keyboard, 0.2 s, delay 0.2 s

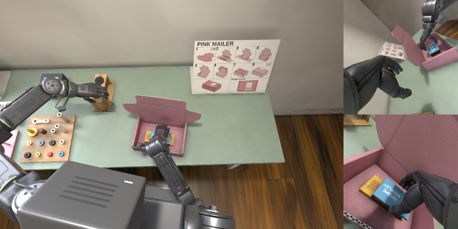R -59 973 298, 1 100 2, 14 -2 99, 58, tips 12 1 104, 18 72 105, 3 72 105, -11 72 102, -23 68 91. L -323 820 420, 23 97 9, -95 25 -20, 50, tips 12 -8 105, 17 -71 105, 3 -71 106, -10 -71 102, -23 -72 92. Base. Camera 1042, 0 92 39, 100 0 0

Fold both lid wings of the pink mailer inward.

R> a19 r50 i8 q7 j3 z15 thumb 0 1 0 little 0 1 0 L> d2 f5 w20 k7 q6 l7
